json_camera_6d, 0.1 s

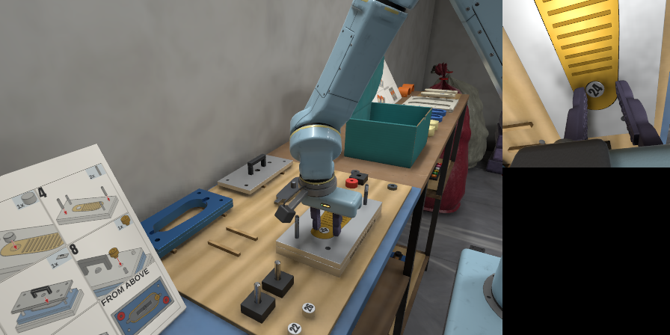R 135 112 673, 14 85 51, 82 19 -55, 31. Camera 432, -5 -91 -40
{"arm": {"position": [0.135, 0.112, 0.673], "rotation": [0.562, -0.491, 0.665, 0.815, 0.193, -0.546], "gripper": 0.031}}

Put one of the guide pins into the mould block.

{"arm": {"position": [0.135, 0.111, 0.673], "rotation": [0.561, -0.491, 0.666, 0.816, 0.192, -0.546], "gripper": 0.031}}
